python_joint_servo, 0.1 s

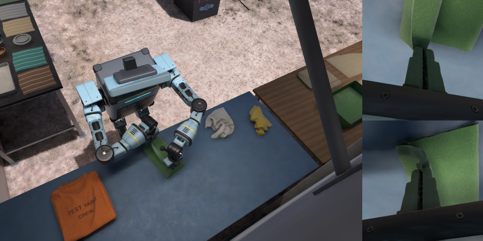R joints 98 15 -89 122 78 -98 98, 317 -18 910, 0 -5 -100, -13 99 -5, 3. L joints 108 12 -94 76 88 -81 72, 544 16 912, 1 -5 -100, -14 99 -6, 3. Torso joints 442. Base. Camera 1041 -324 2323, -45 34 -83, 52 85 6
right.servo_j([1.717, 0.265, -1.553, 2.125, 1.354, -1.706, 1.714])
right.gripper.move(0.003)
left.servo_j([1.891, 0.204, -1.642, 1.328, 1.533, -1.416, 1.264])
left.gripper.move(0.003)
torso.move(0.442)
base.move(0.000, 0.000, 0.000)

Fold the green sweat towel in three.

right.servo_j([1.717, 0.247, -1.559, 2.108, 1.353, -1.711, 1.718])
right.gripper.move(0.000)
left.servo_j([1.886, 0.218, -1.640, 1.338, 1.531, -1.407, 1.261])
left.gripper.move(0.004)
